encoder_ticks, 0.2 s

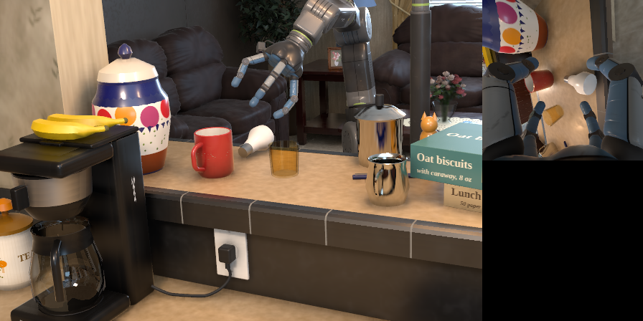R joints -86 -13 -32 96 140 -63 78, 426 282 124, 70 15 -70, -70 34 -63, 103, tips 0 -60 147, 60 0 147, 0 60 147, -60 0 147. Camera 901 1871 456, -25 -93 -28, -96 28 -6
1065,1899,1685,3137,3639,1335,2933,103,0,-60,147,60,0,147,0,60,147,-60,0,147

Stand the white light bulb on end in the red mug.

1070,1918,1694,3144,3640,1367,2994,103,0,-60,147,60,0,147,0,60,147,-60,0,147
